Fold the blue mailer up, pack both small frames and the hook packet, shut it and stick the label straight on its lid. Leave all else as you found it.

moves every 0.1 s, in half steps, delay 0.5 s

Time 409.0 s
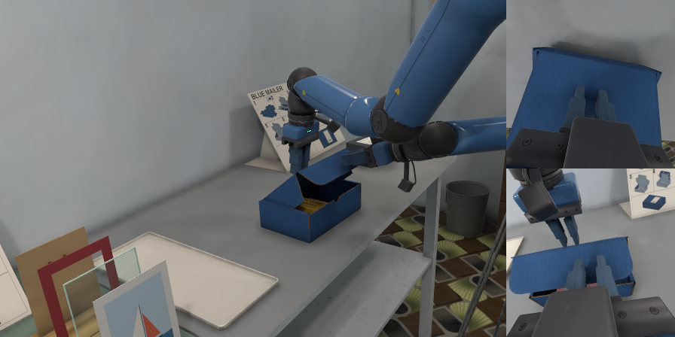C519 R552592517430534563567500574020e672563493 L524601527492599507567500574020e564550451

R503528497 L509520492
R505524496 L509522492
R507518495 L508522492
R507512495 L506522493
R507506495 L506522493
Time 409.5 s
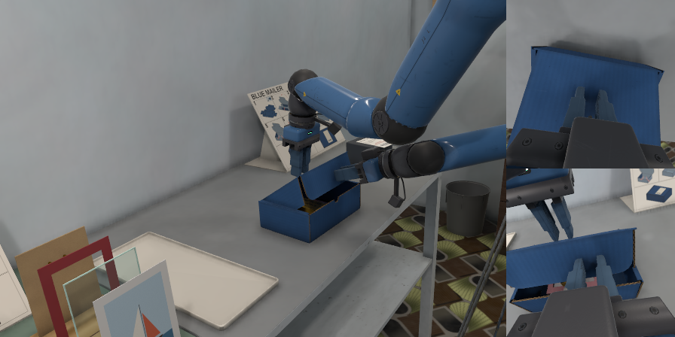C519 R548603521430534563567500574020e667564492 L524602526492599507567500574020e565551451

R509496490 L505522496
R517488488 L505522496
R534478503 L505522496
R545470524 L503522497
R551468541 L503520497
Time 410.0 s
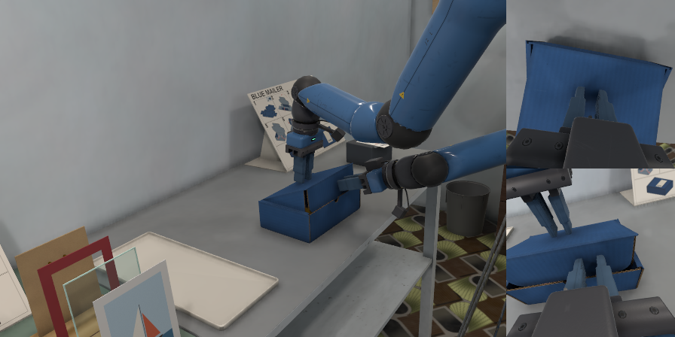C519 R551609519430534563567500574020e667564492 L526606525492599508567500574020e566552449

R547468549 L503518497
R529480533 L503516497
L501514497
hold
R498500501
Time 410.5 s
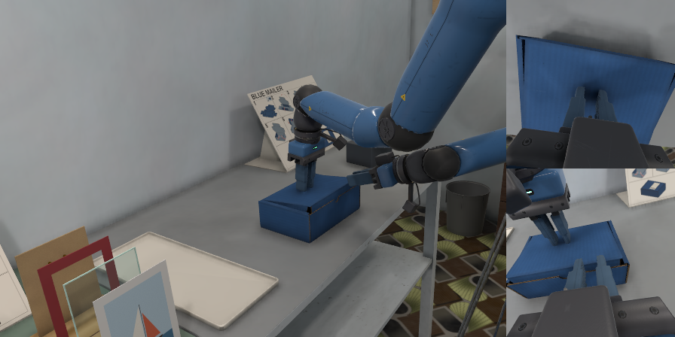C519 R558604520430534563567500574020e675563493 L527612524492599507567500574020e567553448

hold
hold
R519500533481514497516 L496478495497512499500
R538498568462528492500 L489450490497526499500
R550494585450536491500 L477450488497544499500
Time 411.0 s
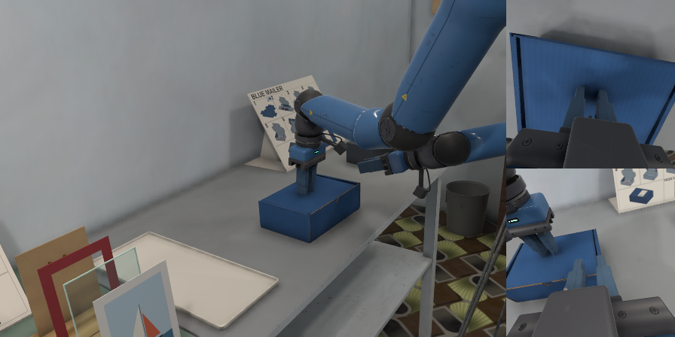C519 R565600526430534563567500574020e683561491 L527614524492599507567500574020e567553448

R554494590444540491500 L472468481496560500500
R559494596442540497500 L468476481494568501500
R561496602444542502500 L467480479493568499500
R563500606451544512500 L467484479493568499500
R565502609458546525500 L467484479493568499500
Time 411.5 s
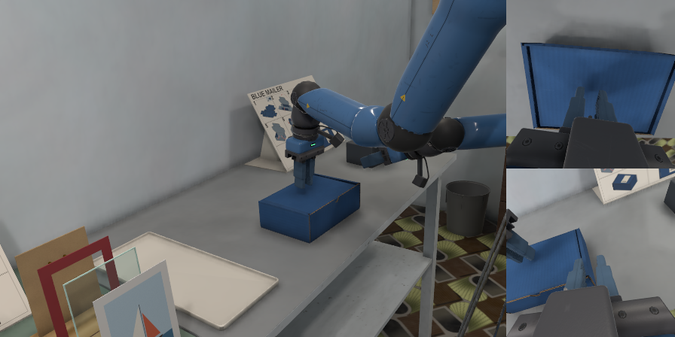C519 R570600537441549564577511563024e684560487 L525607522493600507577501564020e566553447

R567504610468548536500 L470482480495566498500
R568506612475550543500 L472482481496564500500
R568508612480550545500 L477484482496554500500
R567512610483550547500 L481488486496542500500
R564520608486548549500 L489494494497524499500
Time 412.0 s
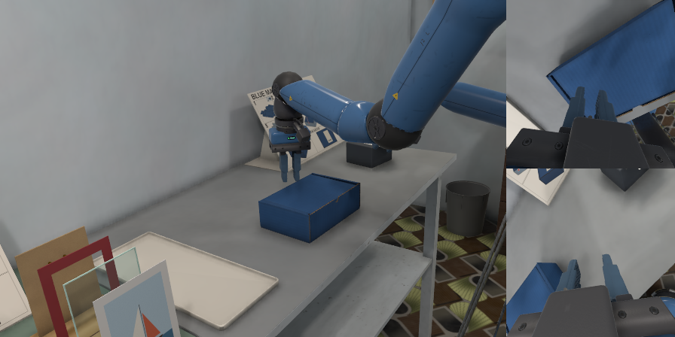C519 R587599564459576550591538517036e669563478 L516602516498600504600502505020e561551447

R556528600491542550500
R536544567501528543500
R515556535510514533500
R505540511509506516500
hold
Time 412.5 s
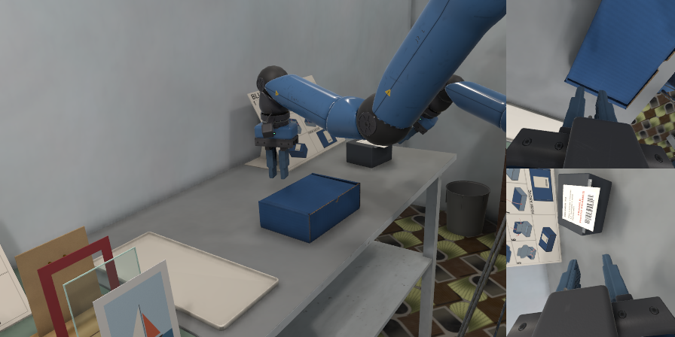C519 R606601595451567555562571468036e657565484 L510598512500600500590500457020e557549448

hold
hold
hold
hold
R482508519
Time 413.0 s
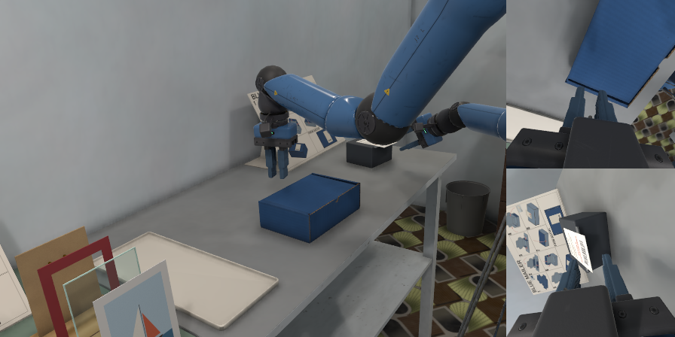C519 R613611608443550566533587462036e655565491 L510598512500600500590500456020e557549448

R463516536
R462512538
R470506531
R484500518
hold
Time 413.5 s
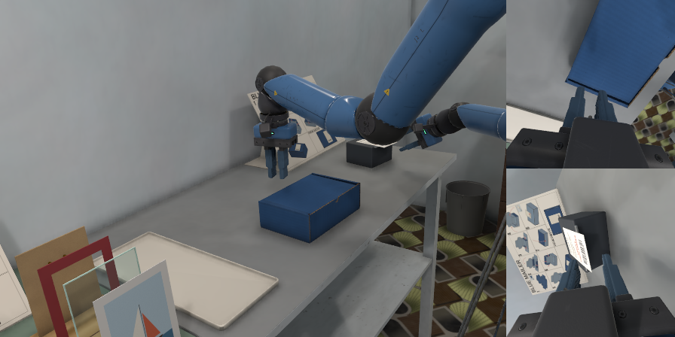C519 R612611608444550566533586462036e655565491 L510598512500600500590500456020e557549448

L501498497
hold
hold
hold
R500500500501500502464
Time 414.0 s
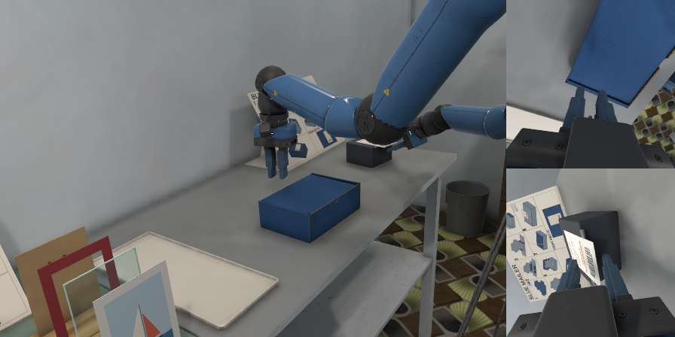C519 R604614616444550566533586462036e653564501 L509598512500600500590500456020e557549448

hold
R502500499500500500500
hold
hold
hold
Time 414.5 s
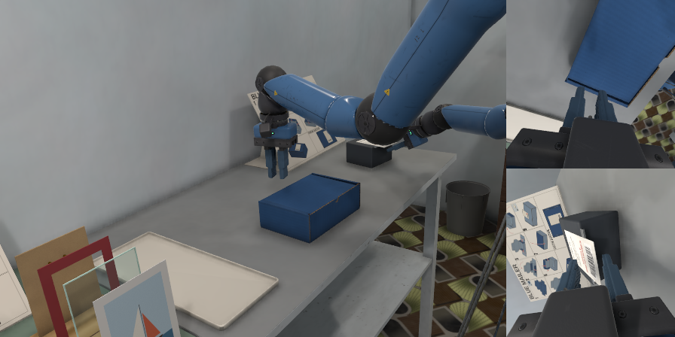C519 R605613616444550566533587462036e653564501 L509598512500600500590500456020e557549448

hold
hold
R500512496
R502504495
R499492498
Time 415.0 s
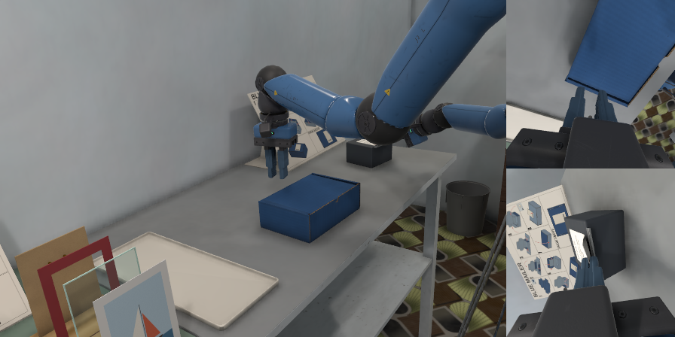C519 R604611616443548567531588464000e653564501 L509597512500600500590500456020e557549448

R497476503
R493458509
R488452512
R484440513
R484424509
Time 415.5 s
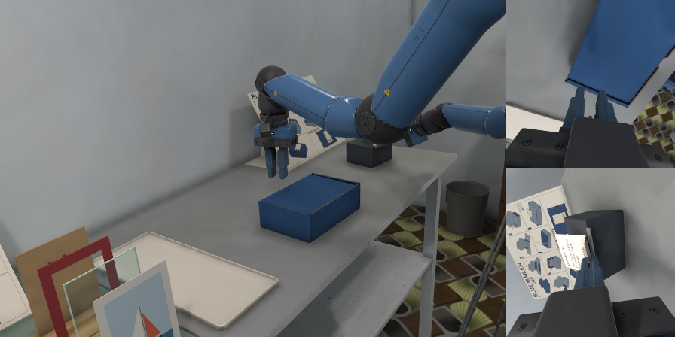C519 R604611616443549566532587463000e653564501 L510598512500600500590500456020e557549448

R471428484
R449452442500498500500
R434474409500496500500
R429490396500494500500
R429498396
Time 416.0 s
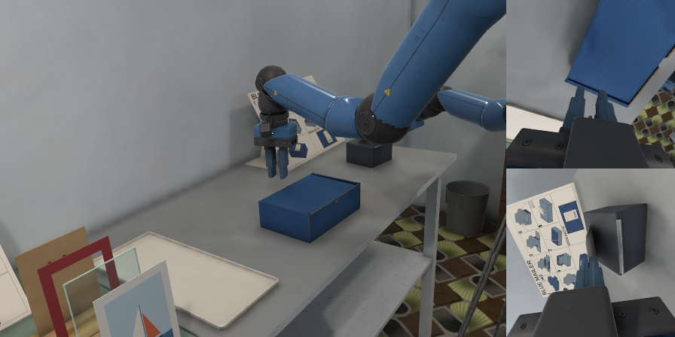C519 R602598619443550566532587462000e653564502 L510598512500600500590500456020e557549448

R431500397501494502500
R431500397501494502500
R430502397500494500500
R430502397498494501500
R429500396498494501500
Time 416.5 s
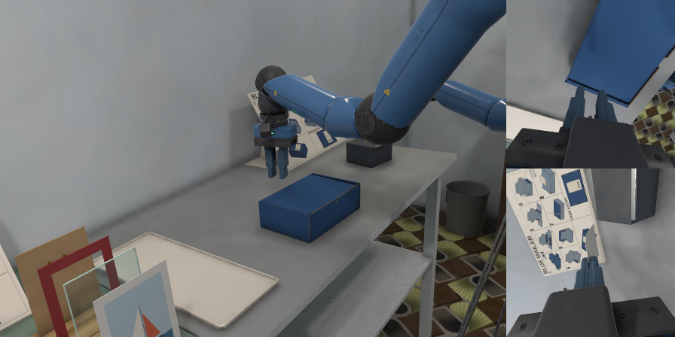C519 R586589599442550564534586463000e655565491 L509598512500600500590500456020e557549448

R428500394
R431502395500494500500
R431502397
R430502397498494501500
R430502399498494501500
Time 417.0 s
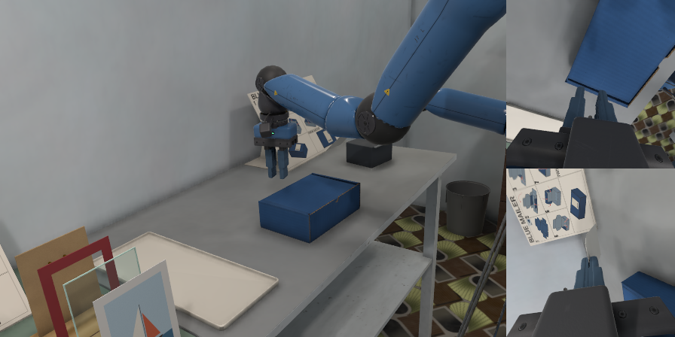C519 R566589570439550562535587465000e663564484 L510598512500600500590500456020e557549448

R434504402
R445512419500496500500
R462526447
R478526470
R493512488
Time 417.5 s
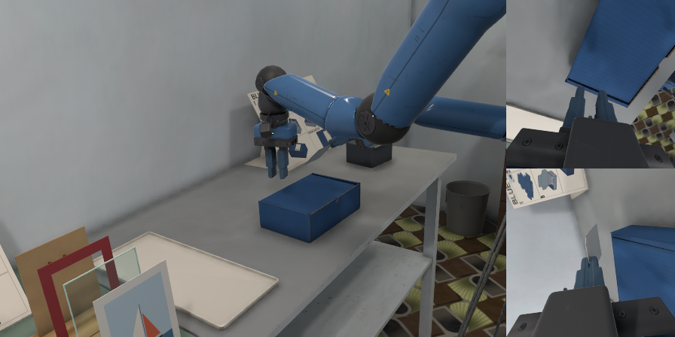C519 R547588542436550559536587466000e663565489 L510598512500600500590500456020e557549448

hold
R501500502498498501500
hold
hold
R503510497
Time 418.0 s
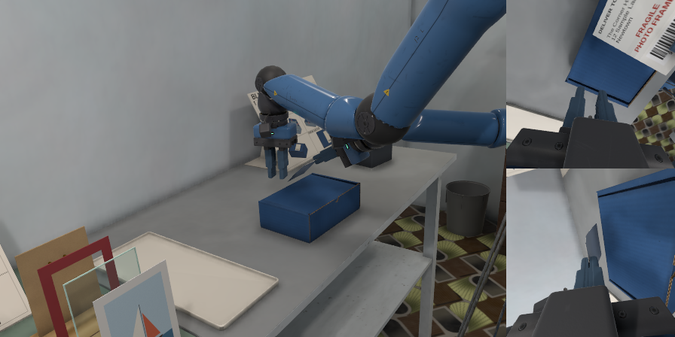C519 R535593526435549558537587467000e654565491 L509598512500600500590500456020e557549448

R505520496
R504520498
R502518499 L503500503
R505520496 L516504517500506500500
R508524492 L533510536500514500500
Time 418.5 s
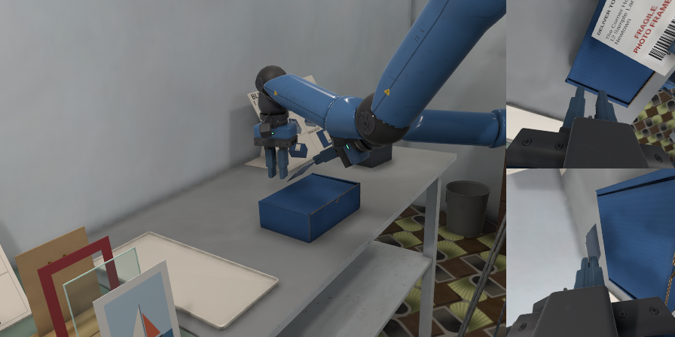C519 R535593526435550557537587467000e654565491 L510598512500600500590500456020e557549448

R513528490 L545514548500518500500
R518532486 L551518558501522502500
R516532487 L554518559501522502500
R511532491 L552520554500520500500
R508528492 L540532542500516500500
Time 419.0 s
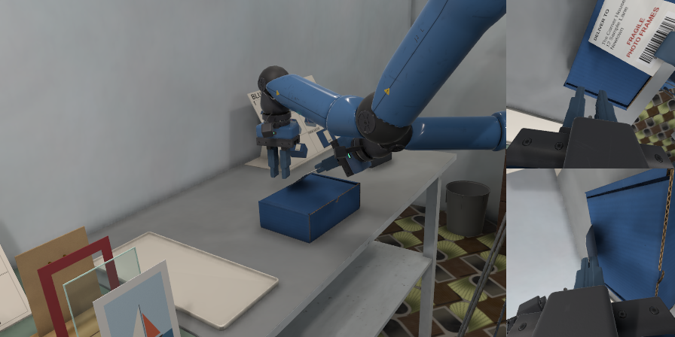C519 R536599525435550557537587467000e654565491 L512598515500600500588500453020e557549449

R504522494 L524540526502510499500
R503514497 L511542510
L503536503500502500500
R502500499499500498500 L502530499
L501522497
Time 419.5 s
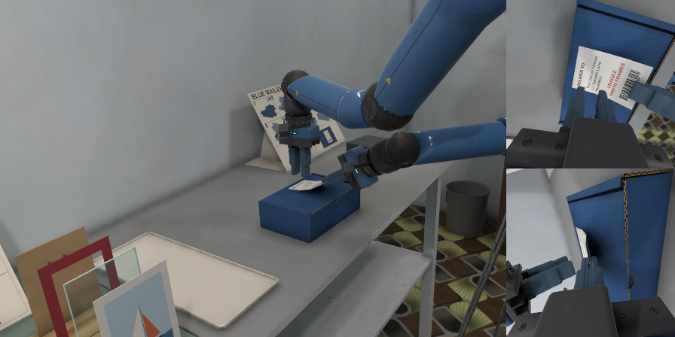C519 R540608522435550557537587467000e657565491 L526604530500600500577500437020e561545457

L501514497
hold
hold
R500498500500500500514
L501514497
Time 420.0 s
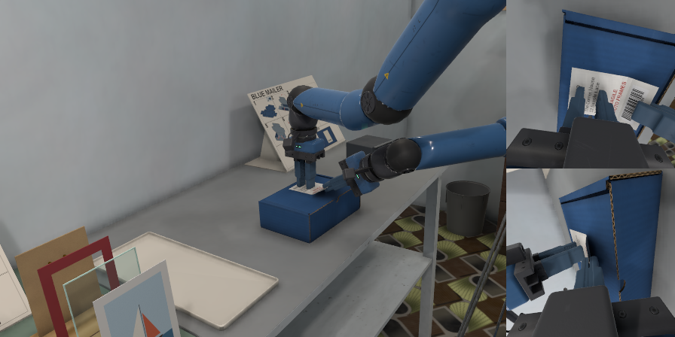C519 R540611521435550557538587467000e657565491 L528614532500600500575500434020e562543461

R500496500
R501494497
R503494497
R505492496
R510494493
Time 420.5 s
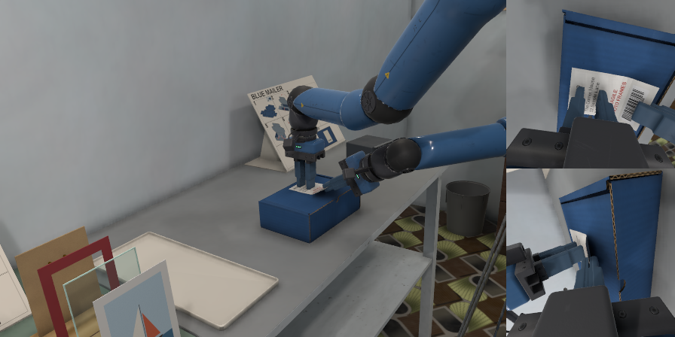C519 R540611521435550557538587467000e657565491 L528614532500600500575500434020e562543461

R517496488
R525492478
R534486479499500498500
R545480513492500491500 L501504497
R552474554483500481500 L503494497
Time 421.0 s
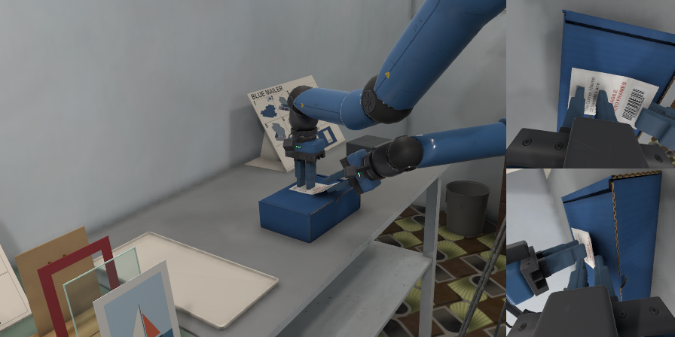C519 R541609520435550557537587467014e658565491 L528614532500600500575500434020e562543461

R561468580479500476500 L512484488
R569464588477500473500 L524478479
R573462584477500471500 L540484465
R569462579477500473500 L547496458
R558468569482500477500 L538510466
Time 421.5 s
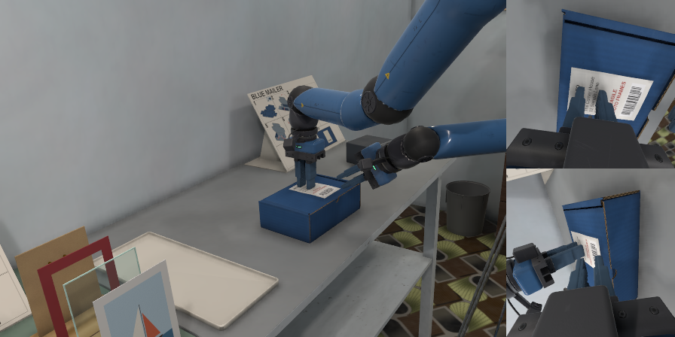C519 R551605520438556555542583463014e666564491 L529614532500600500575500434020e562543461

R544474557485502480500 L521520482
R526488535492502486500 L508526494
L502526499
L500514500
hold
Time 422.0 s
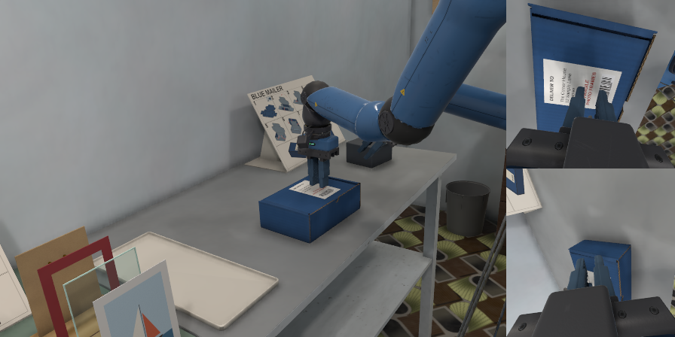C519 R570595542454580539560561448014e669564485 L537611524500600500575500434020e568551452

R499500503
L502512499499500498500
hold
hold
R497502503
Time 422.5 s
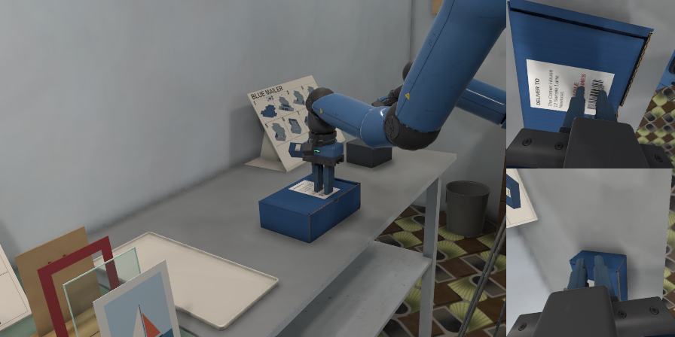C519 R575593547460585535564553444014e663564486 L539614523499600501575501434020e570553449

hold
hold
hold
R499500503500500500540 L497470493499498498540
R499500503500500500540 L489430481499492498500
